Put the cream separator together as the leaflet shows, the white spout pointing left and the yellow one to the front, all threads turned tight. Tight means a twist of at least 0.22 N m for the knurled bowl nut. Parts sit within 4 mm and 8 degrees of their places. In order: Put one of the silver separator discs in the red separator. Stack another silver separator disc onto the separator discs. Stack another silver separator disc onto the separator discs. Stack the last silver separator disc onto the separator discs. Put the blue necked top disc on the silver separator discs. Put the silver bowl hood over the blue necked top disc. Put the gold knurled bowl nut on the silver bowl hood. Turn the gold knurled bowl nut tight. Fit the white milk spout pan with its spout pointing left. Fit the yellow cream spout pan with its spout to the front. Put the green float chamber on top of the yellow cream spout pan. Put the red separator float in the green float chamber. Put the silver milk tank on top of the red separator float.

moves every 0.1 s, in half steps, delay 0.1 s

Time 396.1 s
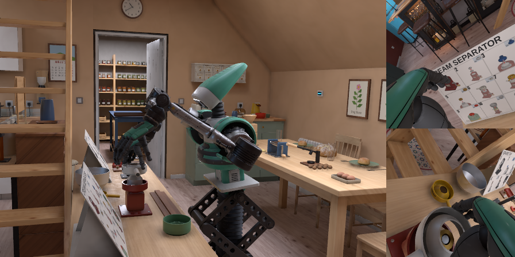C507 R436595661500600497423502564096t515487622i521610622m504609624r487604622l472602604e456520727 L450564564500600500590500544096t515512623i521394624m504394625r487393622l472396602e546557559

R502540499t498511502i498487504m501494501e496512488
R500528497e498508491
R500518500
hold
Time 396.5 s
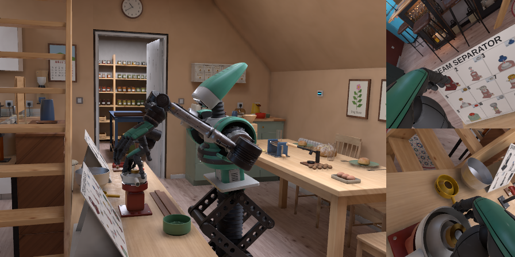C507 R437604661500600497423502564096t515487622i521610622m504609624r487604622l472602604e455524724 L450564564500600500590500544096t515512623i521394624m504394625r487393622l472396602e546557559

hold
R497500500
hold
Rt499507501i499493502m500497500r501497501
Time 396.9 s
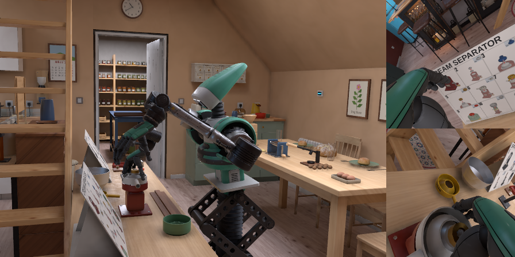C507 R437605661500600497423502564096t514486622i521610623m504609624r487604622l472602604e455524724 L450564564500600500590500544096t515512623i521394624m504394625r487393622l472396602e545557559

Rt500501500i500499500m500499500r500499500
R498498501t500499500i500501500m500501500r500501500l500501500
R500496500t500498500i500502499m500502499r500502500l500501499
R500486500t500499500i500502499m500502499r500503500l500502499
